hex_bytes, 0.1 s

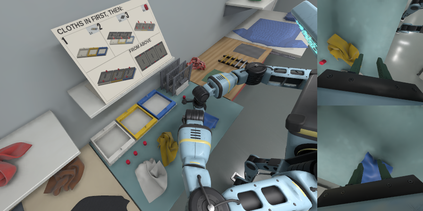R 178 768 540, 0 100 0, -2 0 100, 41. L 102 688 329, 0 100 -1, 72 -1 -69, 40. Base. Camera 821, -7 76 65, 100 9 0

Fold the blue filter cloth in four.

806803807800800800A08800800800800800800A1D800800800
